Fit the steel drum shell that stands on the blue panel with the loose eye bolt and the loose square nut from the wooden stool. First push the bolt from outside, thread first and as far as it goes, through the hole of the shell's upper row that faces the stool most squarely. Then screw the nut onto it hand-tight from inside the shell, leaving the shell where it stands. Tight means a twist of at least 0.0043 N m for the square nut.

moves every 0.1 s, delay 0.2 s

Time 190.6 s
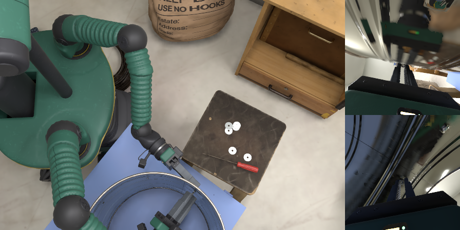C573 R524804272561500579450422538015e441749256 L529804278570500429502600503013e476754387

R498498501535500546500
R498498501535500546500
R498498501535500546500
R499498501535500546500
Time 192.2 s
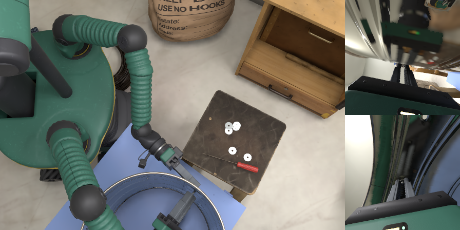C573 R524804272560500580531592477015e452747262 L529804278570500429502600503013e476754387

R499498500535500546500
R499498500532501543517e507501504
R499498500520500527500
R499498500508500510500
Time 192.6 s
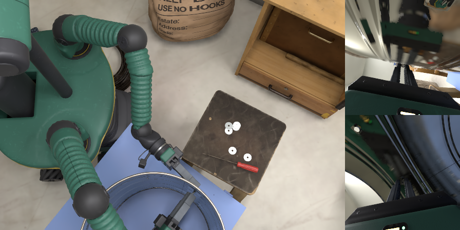C573 R524804272561500580465590527015e454747264 L529804278570500429502600503013e476754387

hold
R499498501497500497500
R499498501485500481500
R499498501473500463500
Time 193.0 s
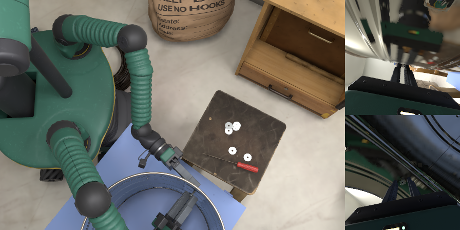C573 R524804272561500579452579537032e455747264 L529804278570500429502600503013e476754387

R499499501467500455500
R499499500465500454500
R499498501465500453500
R499498501465500453500
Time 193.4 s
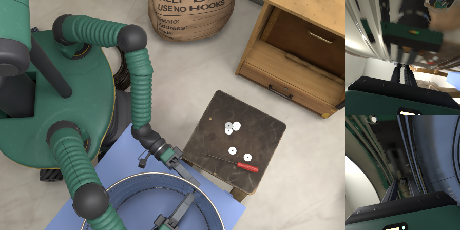C573 R524804272561500579500600501032e454747264 L529804278570500429502600503013e476754387

R499498501465500454500
R499498501465500454500
R499498500465500453500
R499498501465500453500
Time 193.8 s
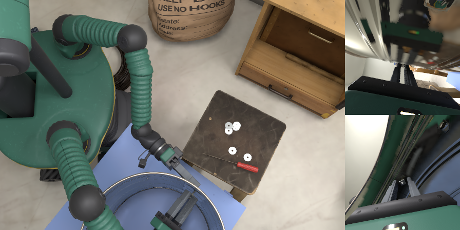C573 R524804272561500579560566454032e451747262 L529804278570500429502600503013e476754387

R498498500465500453500
R499498501465500454500
R499498500465500454500e498502497
R499498501465500454500
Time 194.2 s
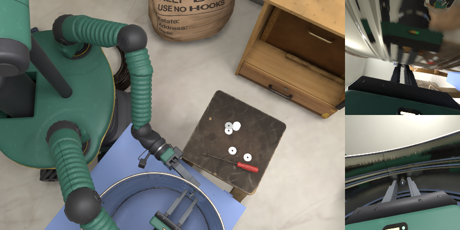C573 R524804272561500579578486440032e449747261 L529804278570500429502600503013e476754387

R499499501465499454500
R499499501465499454500
R499498500465500453500
R499498500465500453500
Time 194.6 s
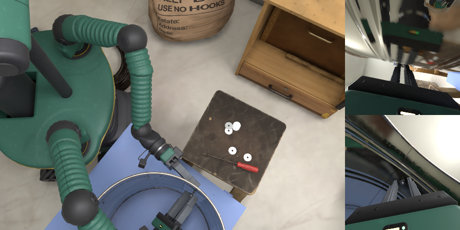C573 R524804272561500579543416467032e447747259 L529804278570500429502600503013e476754387

R499498501465500454500
R499498501465500454500
R498498501465500454500
R498498500467500457468
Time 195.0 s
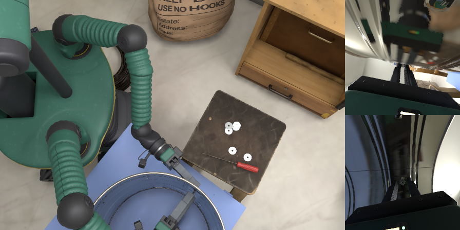C573 R524804272561500579478404517032e444748257 L529804278570500429502600503013e476754387

R499498500479500472500
hold
hold
hold
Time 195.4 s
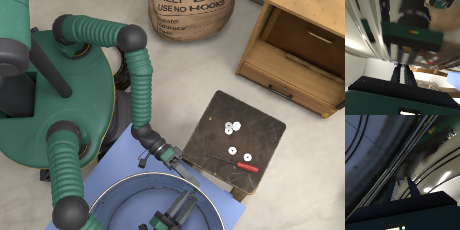C573 R524804272561500579437439548032e441749255 L529804278570500429502600503013e476754387

hold
hold
hold
hold
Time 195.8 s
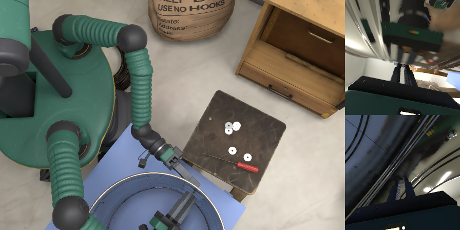C573 R524804272561500579437439548016e441749255 L529804278570500429502600503013e476754387

hold
R499498501514500519500
R499498501528500538500
R499498501534500545500
R499498501535500545500
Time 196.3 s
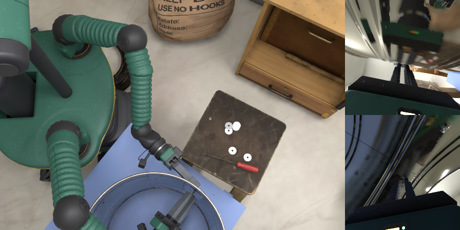C573 R524804272561500579451422538016e441749256 L529804278570500429502600503013e476754387

R499498501535500546500
R499498501535499546500
R499498501535500546500
R499498501535500546500
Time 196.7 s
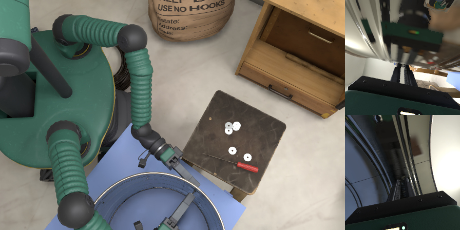C573 R524804272561501579514402490016e444747258 L529804278570500429502600503013e476754387

R499498501535500546500
R499498501535500546500
R499497501535500546500
R499497501535501546500
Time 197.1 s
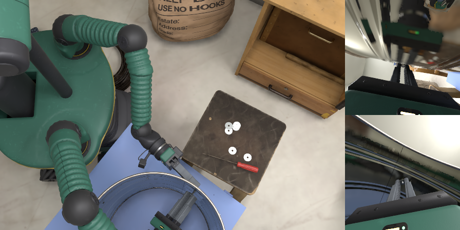C573 R524804272561501580568449448016e447747259 L529804278570500429502600503013e476754387

R499497501535501546500
R499498501535501546500
R500498501535500546500e509502504
R500498501535500546500
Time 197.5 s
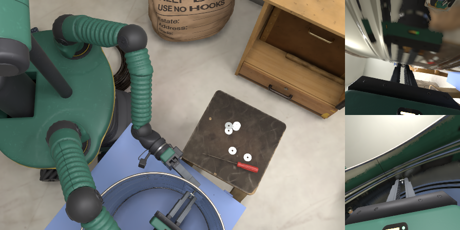C573 R524804272561501579575531442016e449746261 L529803278570500429502600503013e476754387

R500498501535501546500
R499497501535501546500
R499497501535501546500
R500498501535501546500
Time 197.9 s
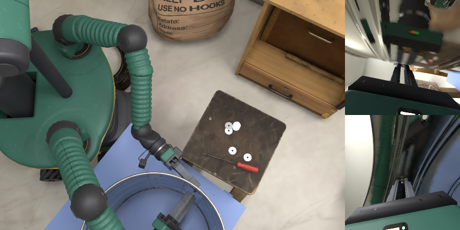C573 R524804272561500580530592476016e452747263 L529804277570500429502600503013e476754387

R500498501535500546500
R500498501532500543516
R500498501520500527500
R499498501508501510500
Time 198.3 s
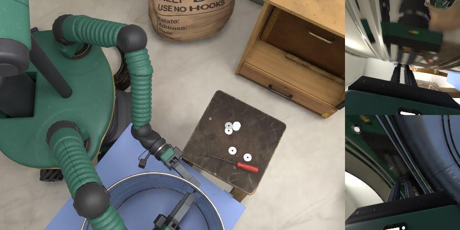C573 R524804272560500580465590527016e454747264 L529804277570500429502600503013e476754387

hold
R499499501497500497500
R499499501485500481500
R499498501473500463500
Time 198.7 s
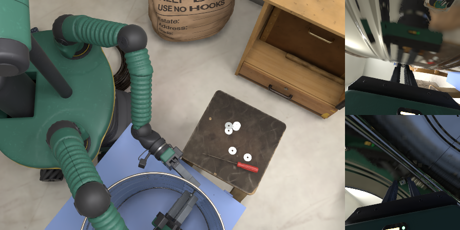C573 R524804272561500579452579538032e455746265 L529804278570500429502600503013e476754387

R499498500466500455500
R499498500465500454500
R499498501465500454500
R499498501465500453500e499502497
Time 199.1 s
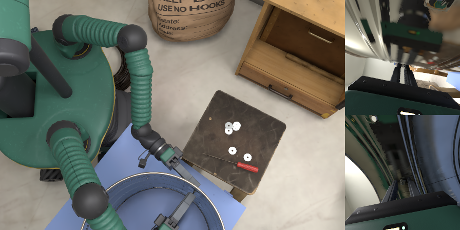C573 R525804272561500579500600500032e453746264 L529804278570500429502600503013e476754387

R499498501465500453500
R499498501465500454500
R499499500465500454500
R499499500465500453500
